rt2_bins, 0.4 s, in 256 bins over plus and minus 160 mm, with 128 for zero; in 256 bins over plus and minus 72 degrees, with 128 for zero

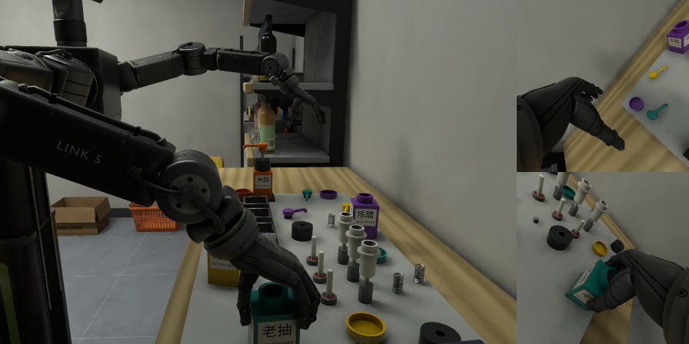R 383 -552 934, 0 0 -100, 100 -5 0, 56, tips 13 4 105, 18 72 106, 3 73 105, -10 72 102, -23 64 92. L 662 129 1092, 1 0 -100, -92 40 0, 81, tips 13 10 103, 18 -89 104, 3 -90 105, -11 -90 102, -24 -88 86. Base. Camera 275 -942 1217, 21 95 -24, 98 -22 0

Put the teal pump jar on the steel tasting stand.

0 130 139 163 128 128 128 138 128 140 127 128 124 127 128 125 128 128 126 128 128 134 128 128 128 128 128 128 128 0 128 128 128 128 128 128 128 128 128 128 128 128 128 128 128 128 128 128
